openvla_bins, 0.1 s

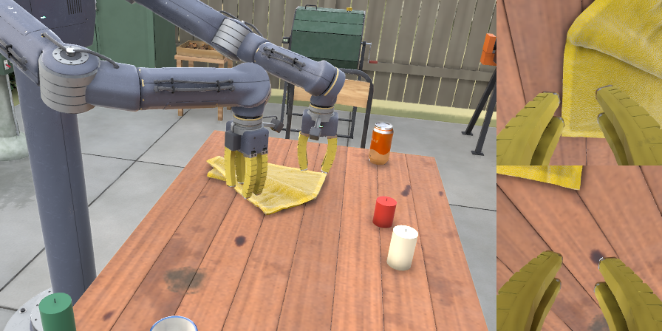R -10 51 1089, -5 90 44, 60 38 -71, 36. L 180 4 1297, -4 90 43, -99 -11 12, 37. Camera 1370, 4 -90 -44

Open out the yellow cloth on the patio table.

138 133 140 128 128 128 81 135 127 139 127 136 131 81
